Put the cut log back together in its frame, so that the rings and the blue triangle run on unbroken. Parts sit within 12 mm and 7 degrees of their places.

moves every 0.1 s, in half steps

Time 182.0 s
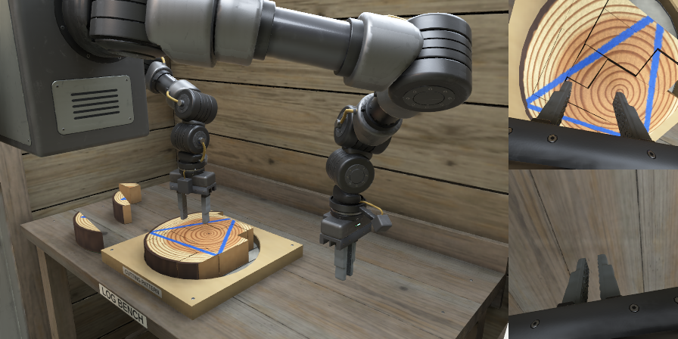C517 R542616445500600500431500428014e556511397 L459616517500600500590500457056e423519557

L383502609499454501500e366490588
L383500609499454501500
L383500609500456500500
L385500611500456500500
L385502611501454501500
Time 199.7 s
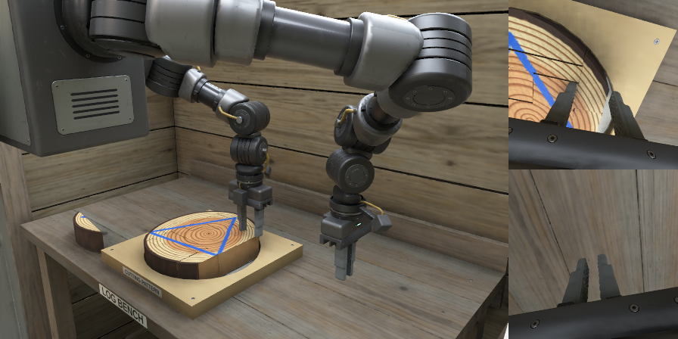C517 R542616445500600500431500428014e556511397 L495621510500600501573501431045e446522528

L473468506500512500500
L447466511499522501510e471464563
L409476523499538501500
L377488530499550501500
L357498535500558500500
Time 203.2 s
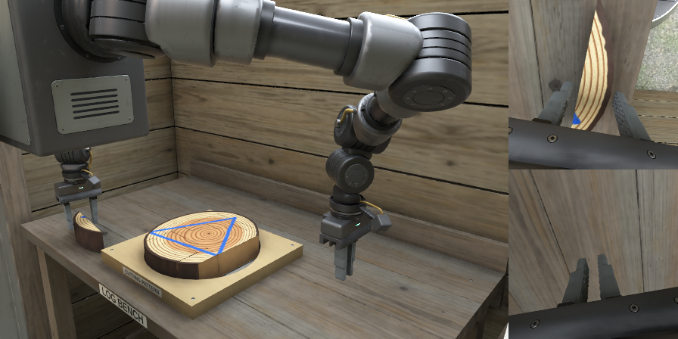C517 R542616445500600500431500428014e556511397 L378627536500600500421500439055e339520571

hold
hold
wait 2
L500494500
L500488500500500500490
L509466495500496500500
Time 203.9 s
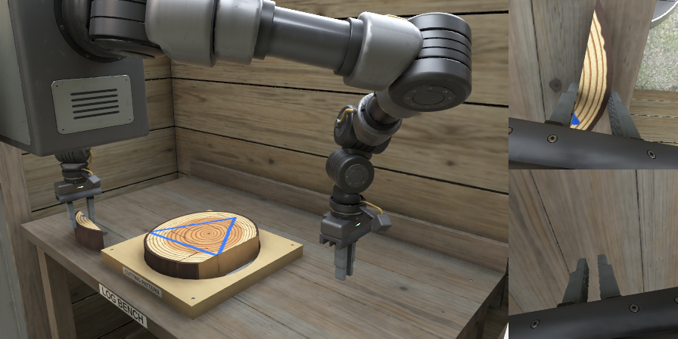C517 R542616445500600500431500428014e556511397 L378626536500600500421500439039e338520572

L522438488500490500500e532470517
L550416475500478500500
L582412462501464501500
L611422448501452501500
L632446442501444501500e738484505
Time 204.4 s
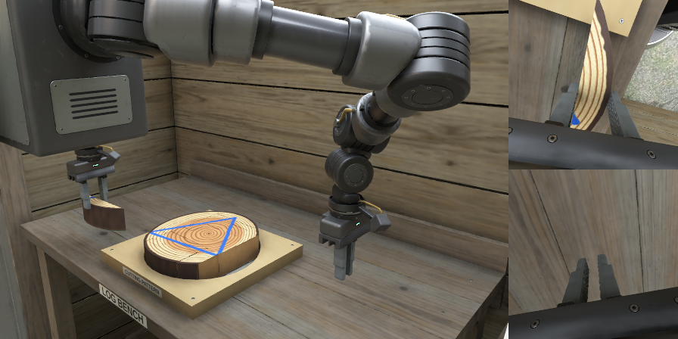C517 R542616445500600500431500428014e556511397 L394608529500600500440500420039e361514577

L642470435500438500500e737484478
L647488431500436500500
L645496430500434500500
L644498428500434500500
L642498430500434497500
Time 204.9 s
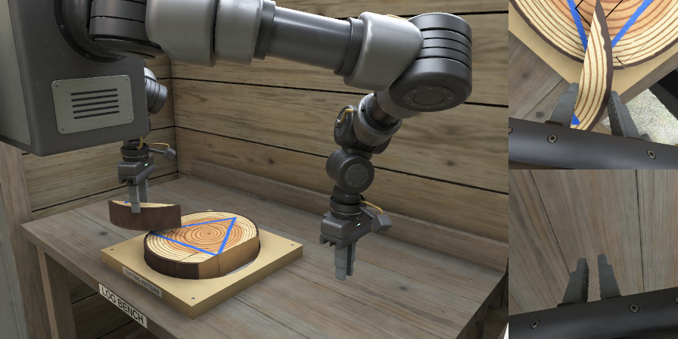C517 R542616445500600500431500428014e556511397 L428606513499600500487500401039e410512568

L644498431500434497500
L647500431499434499500e609496417
L647498431500434500500
L644496431501436499500e598482406
L642496430501436499500e590484400
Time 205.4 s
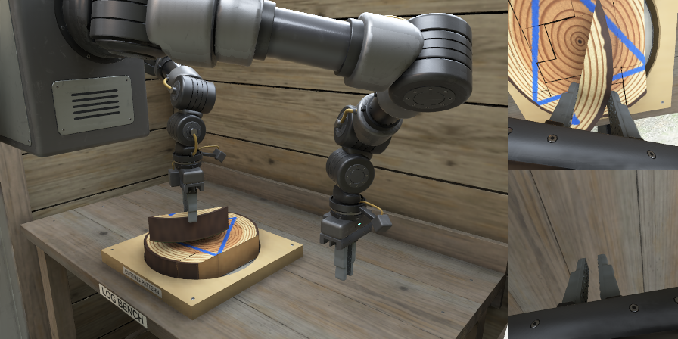C517 R542616445500600500431500428014e556511397 L459606498499600500535500406039e436511547

L638498434500438497500e578494396
L626500439499442499500e561506404
L603498452499452499500
L567498470501470499500
L534498487501484499500
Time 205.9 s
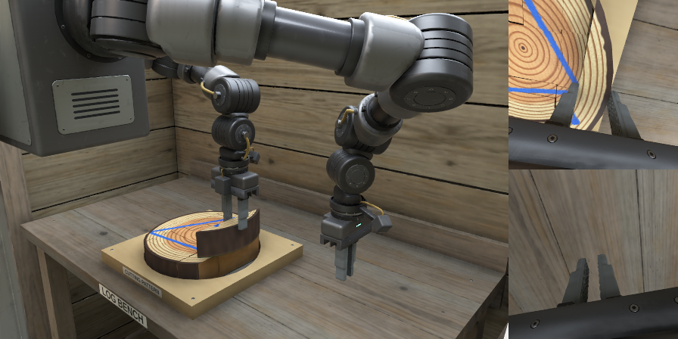C517 R542616445500600500431500428014e556511397 L488606485499600500571501430039e450511526

hold
L501500501
hold
hold
L500506500
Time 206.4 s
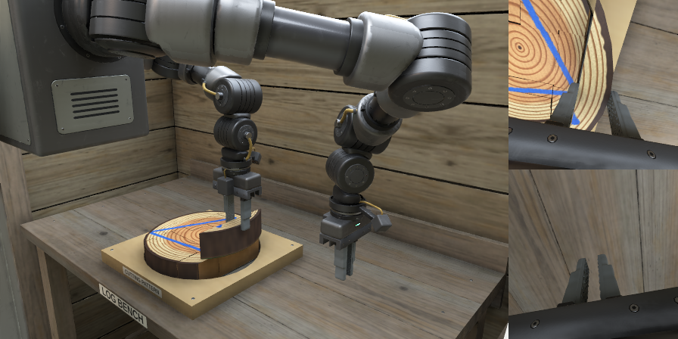C517 R542616445500600500431500428014e556511397 L488606485500600500572500431039e451511525

L500514500
L497526500
L496534501
L494538505
L491536508
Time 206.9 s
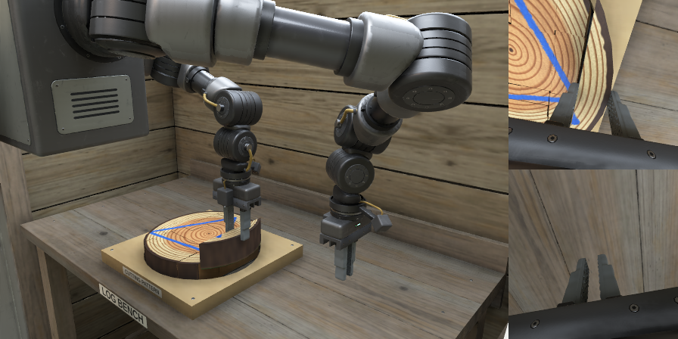C517 R542616445500600500431500428014e556511397 L488612485500600500572500431039e451515524

L491532508
L493526507
L496526504
L499526501
L500522500
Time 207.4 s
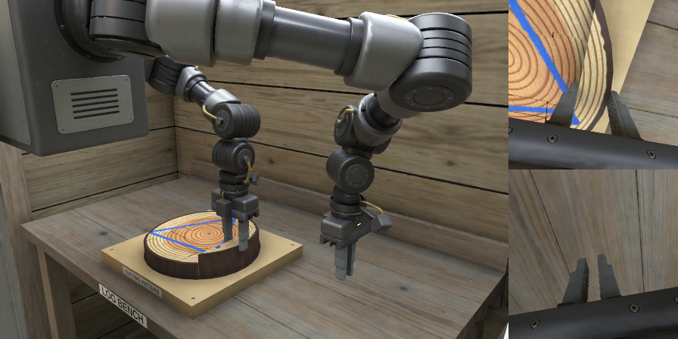C517 R542616445500600500431500428014e556511397 L487620487500600500572500431039e449520524

L499514499
L500508500
L500508500500500500510
L500504500500500500505
L499502499
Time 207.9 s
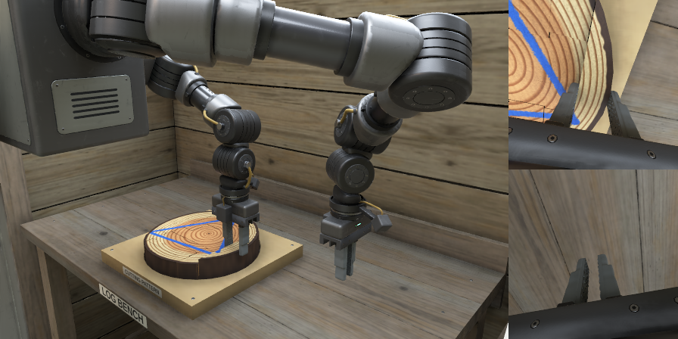C517 R542616445500600500431500428014e556511397 L487622486500600500572500431039e449522522

hold
hold
hold
hold
hold
L500498500
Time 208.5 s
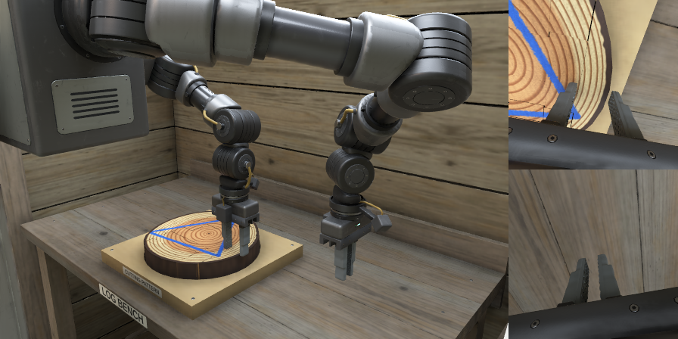C517 R542616445500600500431500428014e556511397 L487622486500600500572500431044e449522522

L499492501
L496480504
L482452519
L465426541500498500520
L438412572
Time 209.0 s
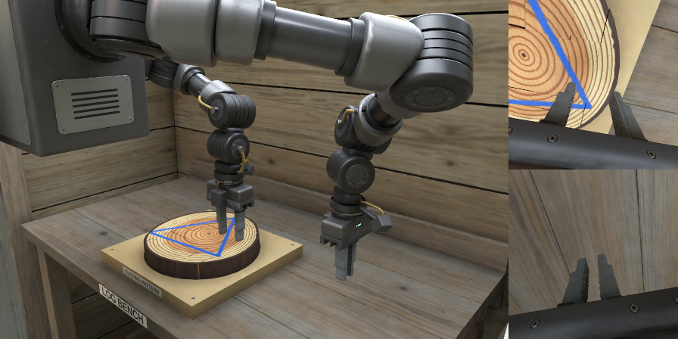C517 R542616445500600500431500428014e556511397 L483612491500600500573500431053e447517529

L415416596
L400438610e418444626
L394464615e404462617
L393486617e393474608
L393496617e382486599
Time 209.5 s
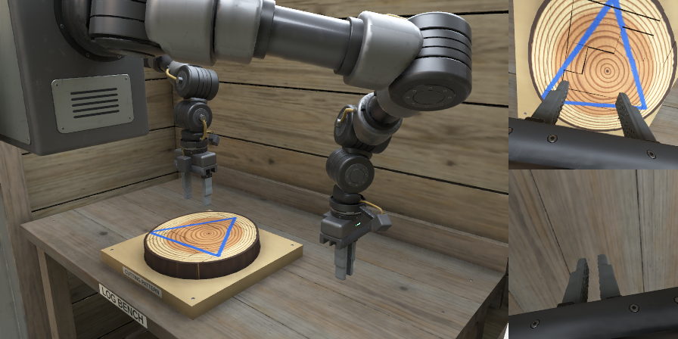C517 R542616445500600500431500428014e556510397 L459601517500600500573500431064e428506556

L394502615e374488591
L397500616e370482581
L397500616
L397500613
L405500603
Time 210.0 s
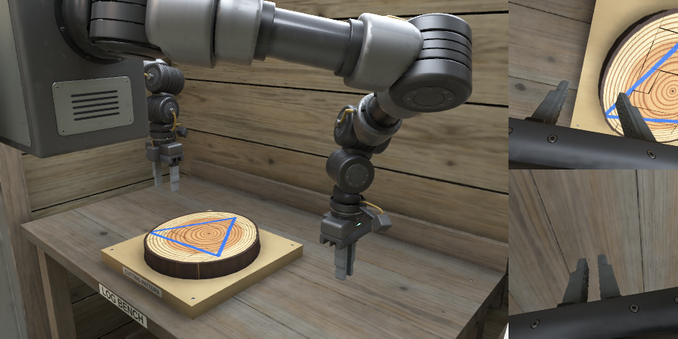C517 R542616445500600500431500428014e556511397 L435601544500600500573500431064e396502575

L418500588
L444500560
L468500536
L488500514
hold
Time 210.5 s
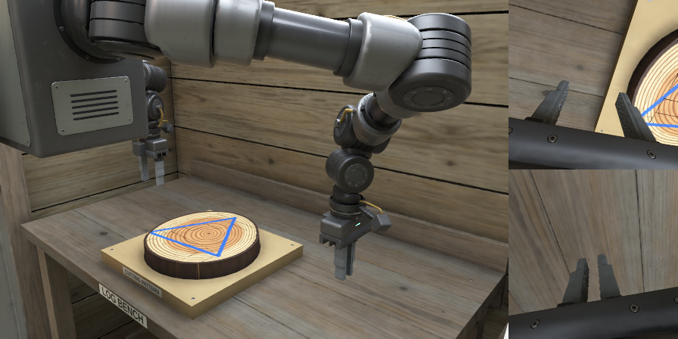C517 R542616445500600500431500428014e556511397 L425602554500600500573500431064e379501579

hold
L500500500
hold
hold
hold
hold
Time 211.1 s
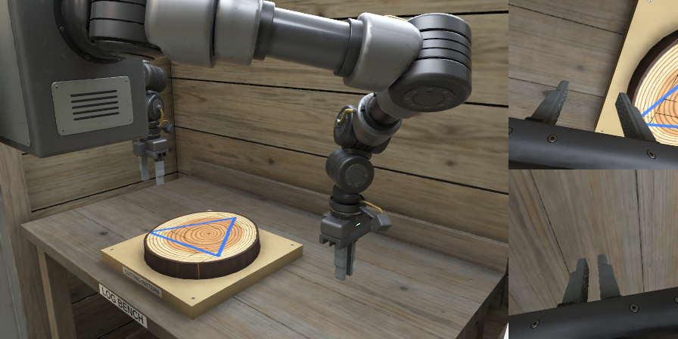C517 R542616445500600500431500428014e556511397 L425602555500600500573500432064e379501579

hold
hold
hold
hold
hold
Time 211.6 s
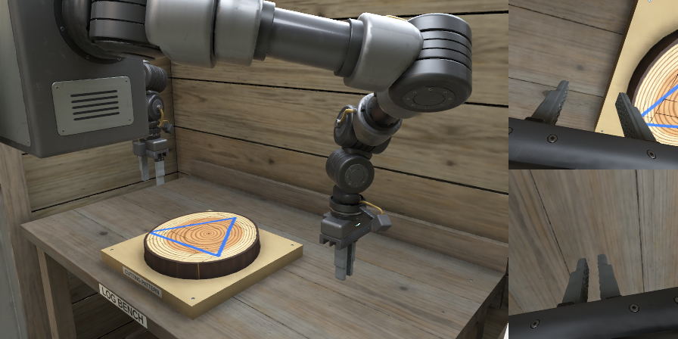C517 R542616445500600500431500428014e556511397 L425602555500600500573500432064e379501579

hold
hold
hold
hold
hold
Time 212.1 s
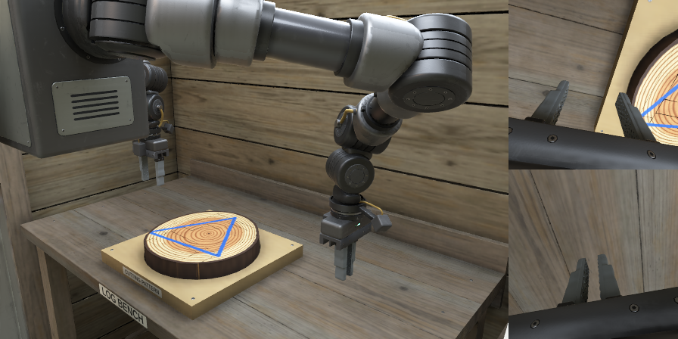C517 R542616445500600500431500428014e556511397 L425602554500600500573500432064e379501579

done
